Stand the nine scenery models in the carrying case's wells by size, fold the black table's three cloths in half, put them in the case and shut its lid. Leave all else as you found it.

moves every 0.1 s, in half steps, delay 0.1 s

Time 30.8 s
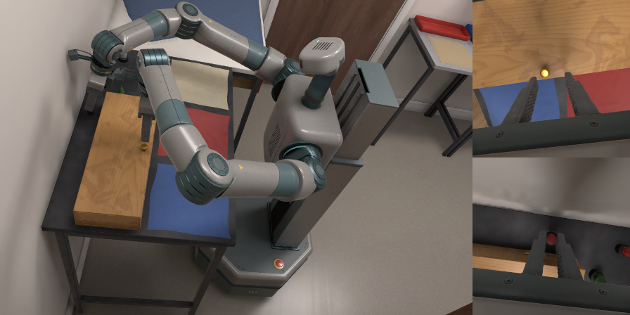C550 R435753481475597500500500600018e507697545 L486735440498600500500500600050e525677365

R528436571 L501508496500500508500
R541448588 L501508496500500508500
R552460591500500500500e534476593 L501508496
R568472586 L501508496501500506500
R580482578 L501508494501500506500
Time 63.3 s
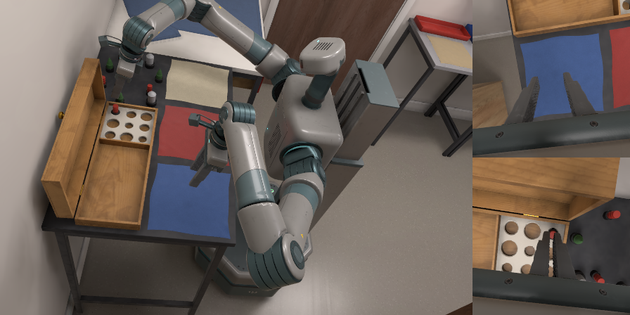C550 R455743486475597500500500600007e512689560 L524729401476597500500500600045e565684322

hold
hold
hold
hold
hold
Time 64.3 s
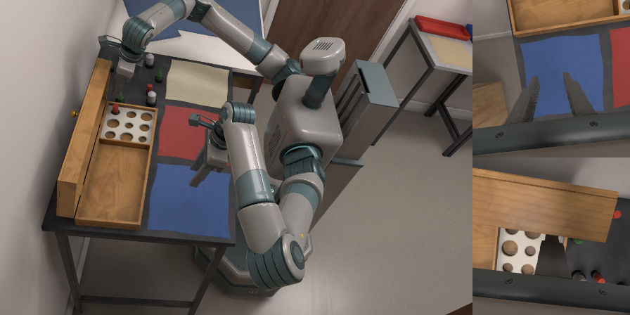C550 R455743485475597499500500600000e512689560 L524729401476597501500499600045e565684322

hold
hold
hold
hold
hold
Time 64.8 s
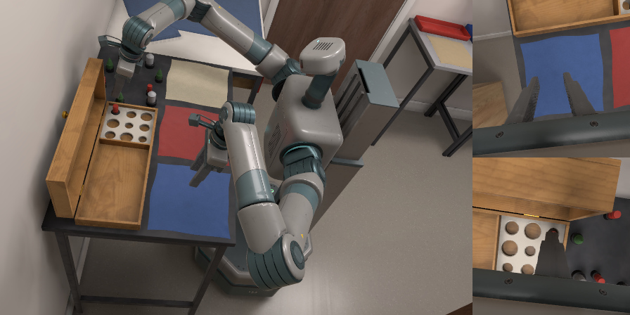C550 R455743485475597500500500600000e512689560 L524729401476597501500499600045e565684322

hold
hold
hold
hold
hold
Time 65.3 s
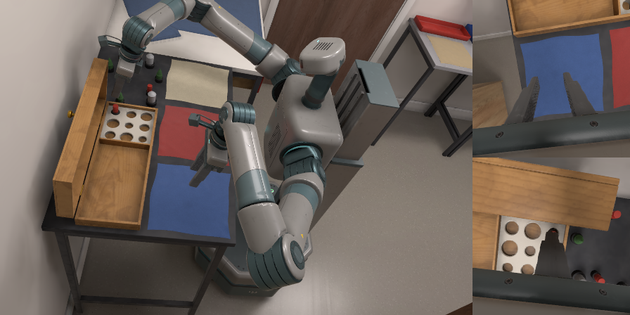C550 R455743485475597500500500600000e512689560 L524729401476597501500499600045e565684322

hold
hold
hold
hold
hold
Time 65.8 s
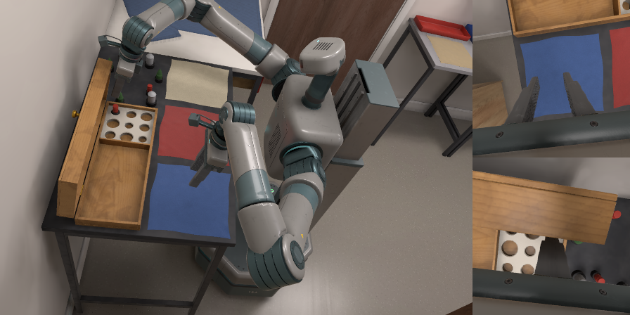C550 R455743485475597500500500600000e512689560 L524729401476597501500499600045e565684322

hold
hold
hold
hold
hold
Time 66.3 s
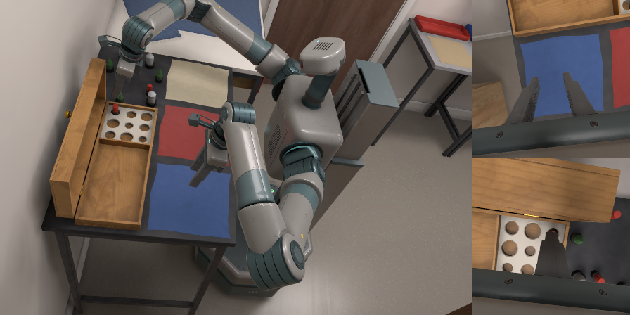C550 R455743485475597500500500600000e512689560 L524729401476597501500499600045e565684322

hold
R503500513500500500507
R503504523500500500513
R504508540
R504510550500500500508
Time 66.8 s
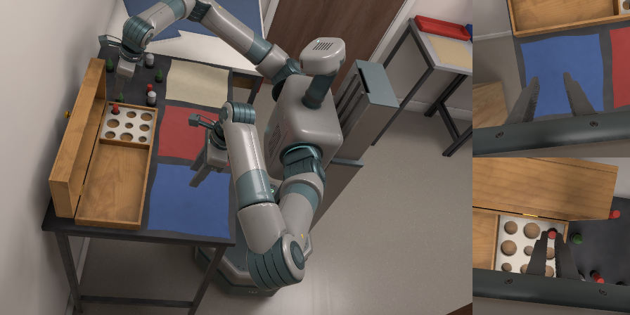C550 R455744487476597500500500600013e513690562 L524729401476597501500499600045e565684322

R503510556
R504512558500500500508
R504512558
R505514556500500500503
R504522548
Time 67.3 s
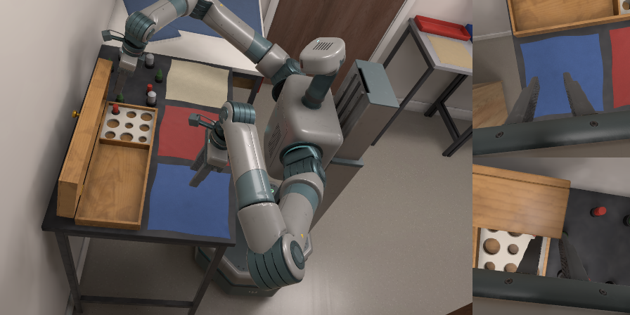C550 R456747498475597500499500600032e516692572 L524729401476597501500499600045e565684322

R503532535
R504542521
R502550511
R501552504
R502552500
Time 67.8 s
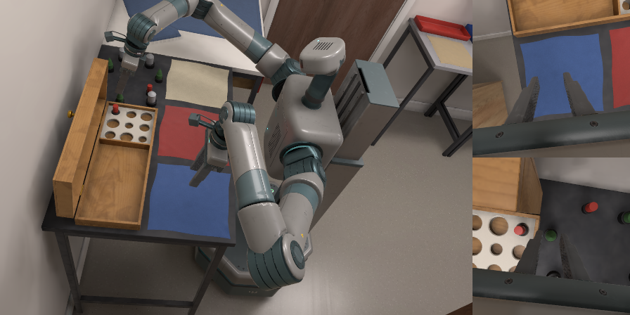C550 R456753504475597500500500600032e516696576 L524729401476597501500499600045e565684322

R502546500
R502540500
R504534501e496512499
R502526500
R502518500
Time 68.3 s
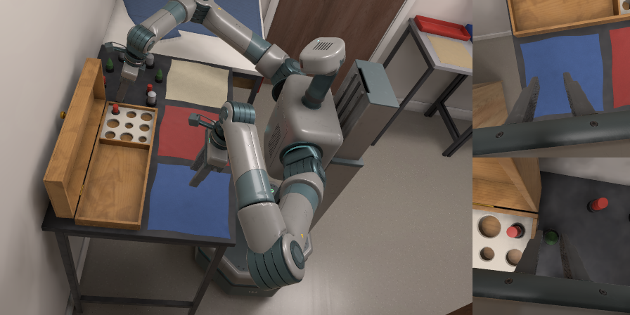C550 R456764504476597500500500600032e516701577 L524729401476597500500499600045e565684322

R502512500
R502508502
hold
hold
hold
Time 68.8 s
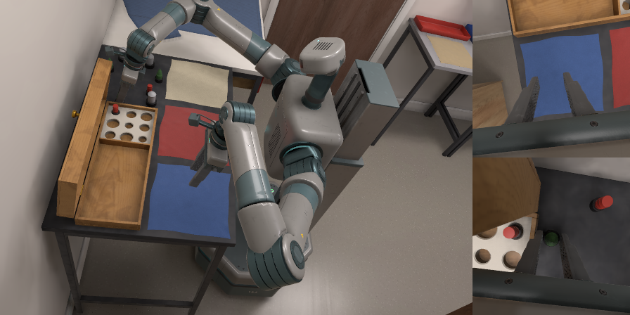C550 R456766504476597500500500600032e515702578 L524729401476597500500499600045e565684322

hold
hold
hold
R502498500500500500496
hold
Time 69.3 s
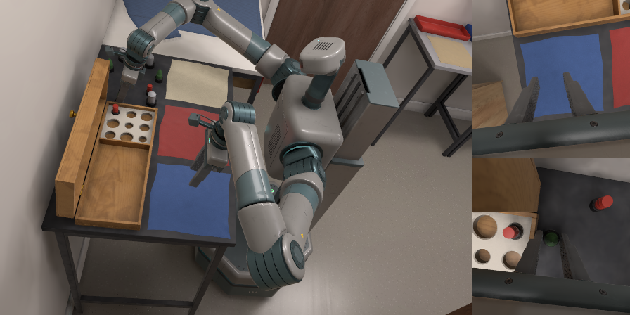C550 R456766504476597500500500600032e515702578 L524729401476597500500499600045e565684322

R502498500500500500496
hold
R502498500500500500496
hold
hold
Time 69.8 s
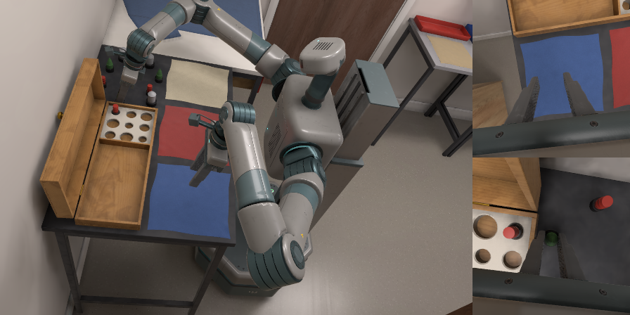C550 R456766504476597500500500600024e515702577 L524729401476597500500499600045e565684322

hold
hold
R502498502
hold
hold
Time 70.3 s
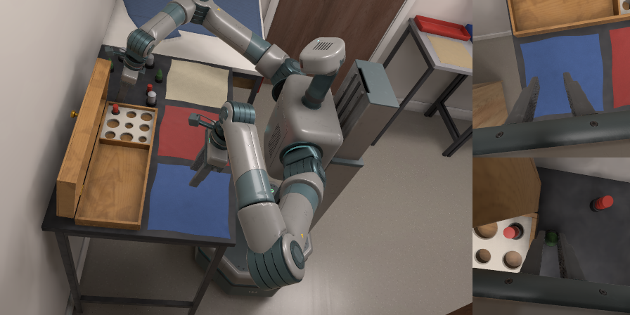C550 R456766504476597500500500600023e515702577 L524729401476597500500499600045e565684322

hold
hold
hold
hold
hold
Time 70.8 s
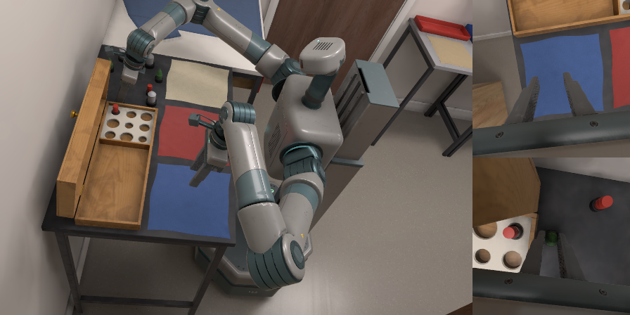C550 R456766504476597500500500600023e515702577 L524729401476597500500499600045e565684322

hold
hold
R502496500
R502494500
R502490500500500502500
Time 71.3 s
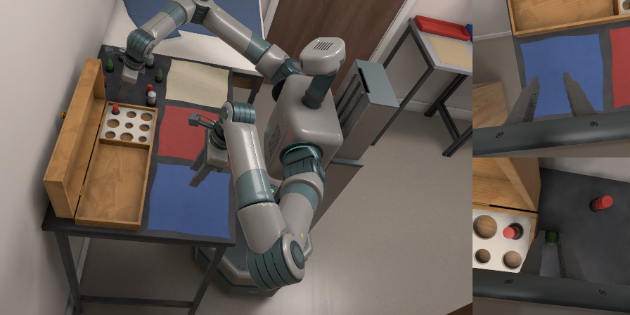C550 R456766504476597500500500600023e515702577 L524729401476597500500499600045e565684322

R502486502
R502486502
R502488502
R502492500
hold
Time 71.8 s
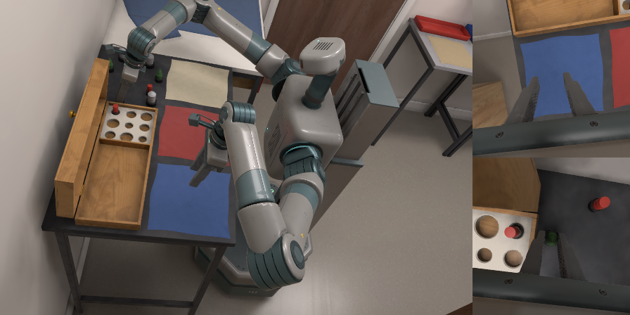C550 R456764504475597500500500600023e516701578 L524729401476597500500499600045e565684322

hold
hold
hold
hold
hold
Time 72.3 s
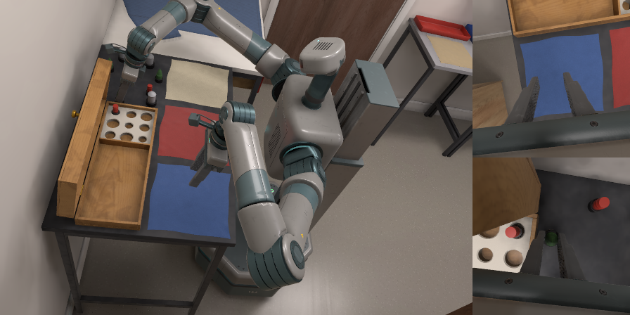C550 R456763504475597500500500600023e516701578 L524729401476597500500499600045e565684322

hold
hold
hold
hold
hold
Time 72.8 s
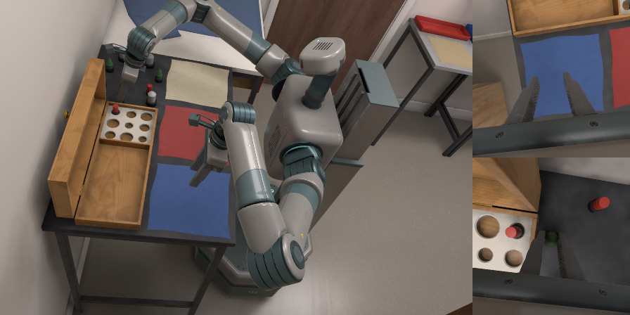C550 R456763504475597500500500600023e516701578 L524729401476597500500499600045e565684322

hold
hold
hold
hold
hold
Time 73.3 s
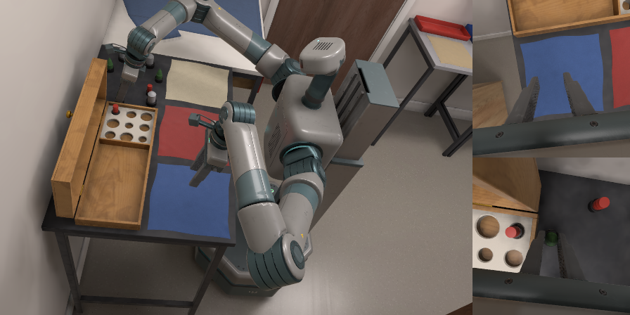C550 R456763504475597500500500600023e516701578 L524729401476597500500499600045e565684322

hold
hold
hold
hold
hold
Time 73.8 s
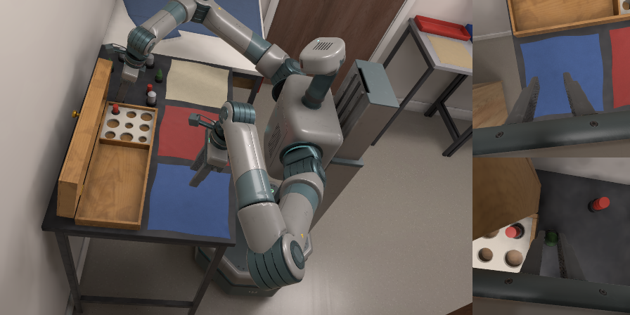C550 R456763504475597500500500600023e516701578 L524729401476597500500499600045e565684322

hold
hold
hold
hold
hold
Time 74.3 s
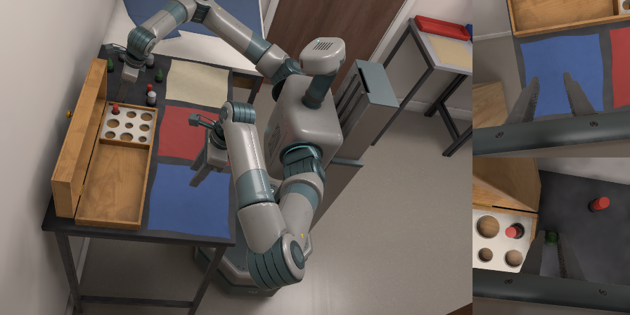C550 R456763504475597500500500600023e516701578 L524729401476597500500499600045e565684322

hold
hold
hold
hold
hold
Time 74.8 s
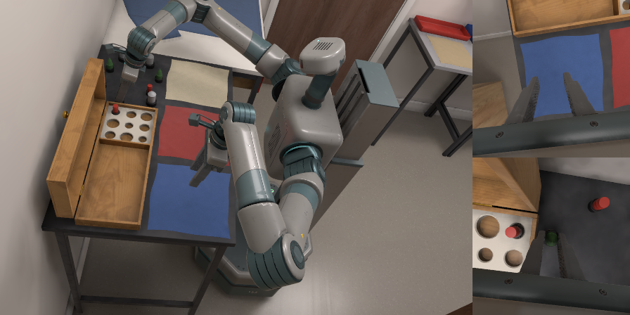C550 R456763504475597500500500600023e516701578 L524729401476597500500499600045e565684322

hold
hold
hold
hold
R502490502
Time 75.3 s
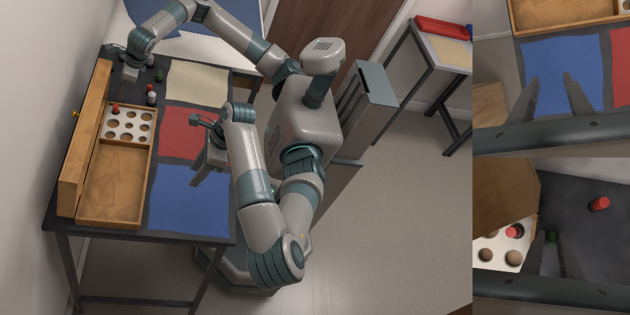C550 R456763504475597500500500600023e516701578 L524729401476597500500499600045e565684322

R502480502500502500500
R502462500
R504450499
R517450489502500500500
R529458478
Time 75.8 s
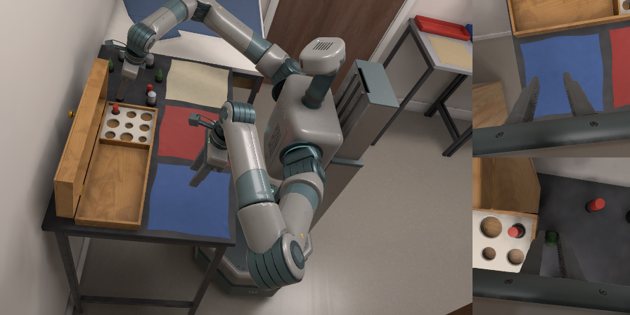C550 R456758504475597500501500600023e516697577 L524729401476597500500500600045e565684322

R541472462
R545484450
R541492441
R534496434
R521498429
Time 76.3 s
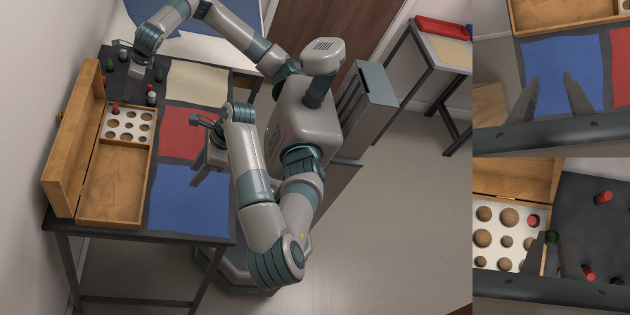C550 R463754496475597501500499600023e515694573 L524729401476597500500500600045e565684322

R509498426
R497498426498500500500
R489498426e478494428
R485498427
R480498428
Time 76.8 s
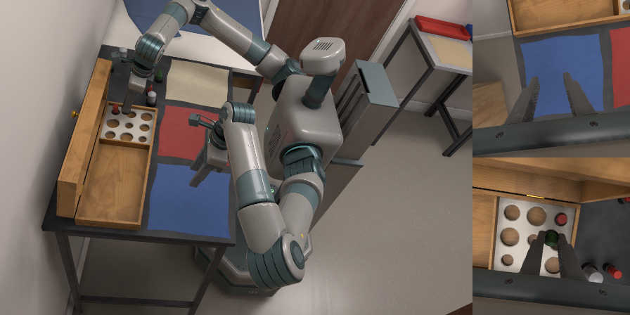C550 R464753481476597501500499600023e511693560 L524729401476597500500500600045e565684322

R474498431
R469500434
R466498438
R469500444
R475506456
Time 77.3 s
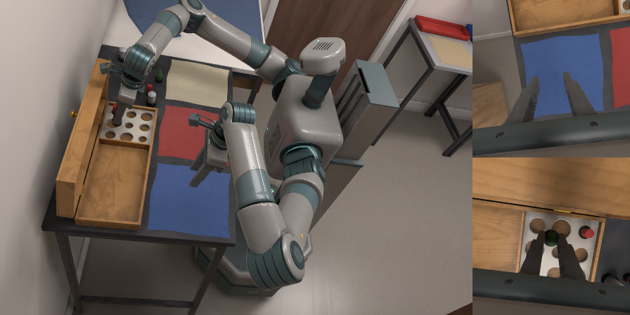C550 R458754466476597501500500600023e507693542 L523729401476597500500500600045e565684322

R482514470
R491522484
R497524495
R500522500
R502516500
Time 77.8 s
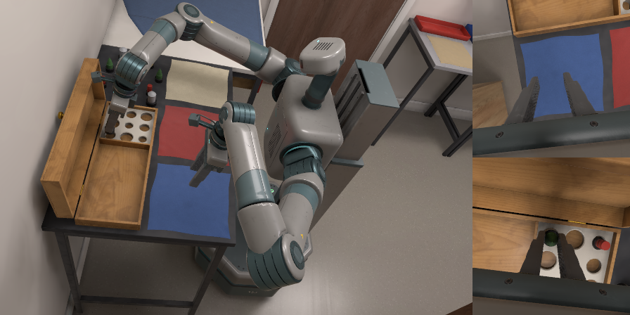C550 R455757461475597500500500600023e506695538 L524729401476597500500499600045e565684322

hold
hold
hold
hold
R502498502
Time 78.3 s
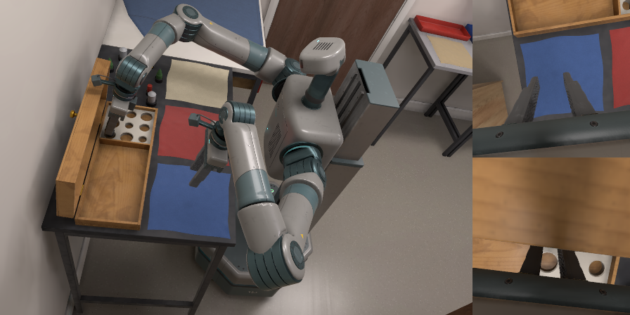C550 R455759460475597500500500600023e506696538 L524729401476597501500499600045e565684322

hold
hold
hold
hold
R504506503
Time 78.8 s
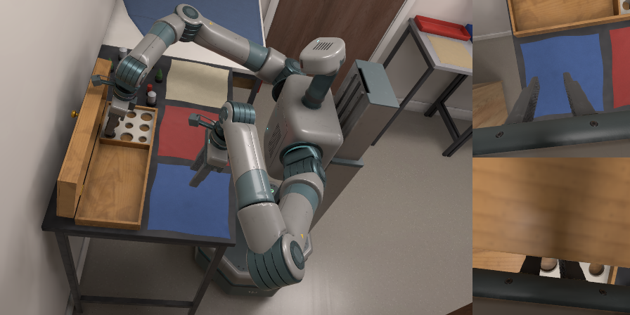C550 R455759460475597500500500600023e506696538 L524729401476597501500499600045e565684322

R504512503
R504518503
R502520502
R502516502
R502512502
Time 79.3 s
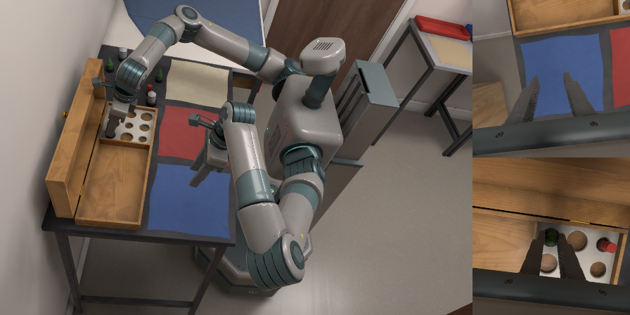C550 R455762461475597500500500600023e505698539 L524729401476597501500499600045e565684322

hold
hold
hold
hold
hold
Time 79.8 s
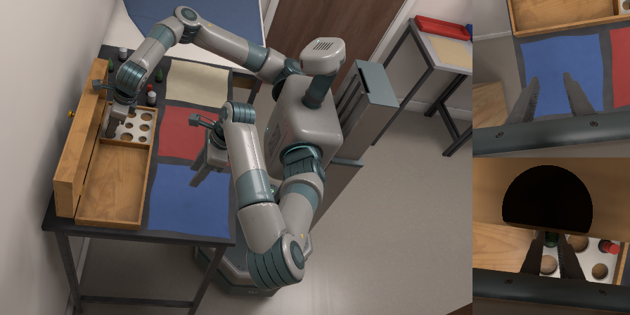C550 R455764461475597500500500600023e505699539 L524729401476597501500499600045e565684322

hold
R504498501500500500510
R504498501500500500507
hold
R502498502
